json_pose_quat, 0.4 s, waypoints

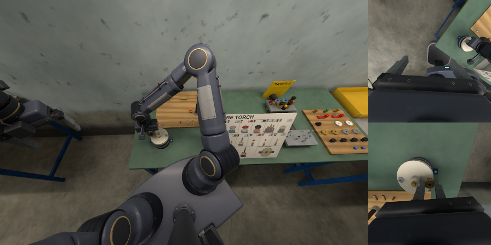R 398 -37 116, 0 0 -100, 41 91 0, 24. L 384 226 409, 0 0 -100, 0 -100 0, 110. Base. Head -32 59. Camera 30 -35 766, 44 -27 -86, -52 -85 0
{"right": {"position": [0.398, -0.037, 0.116], "rotation": [0.001, 0.208, 0.978, -0.001], "gripper": 0.024}, "left": {"position": [0.384, 0.226, 0.409], "rotation": [0.000, -1.000, 0.000, 0.001], "gripper": 0.110}, "base": [0.000, 0.000, 0.000], "head": [-0.552, 1.028]}

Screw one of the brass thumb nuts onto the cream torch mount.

{"right": {"position": [0.398, -0.036, 0.116], "rotation": [0.001, 0.627, 0.779, 0.001], "gripper": 0.013}, "base": [0.000, 0.000, 0.001], "head": [-0.550, 1.028]}
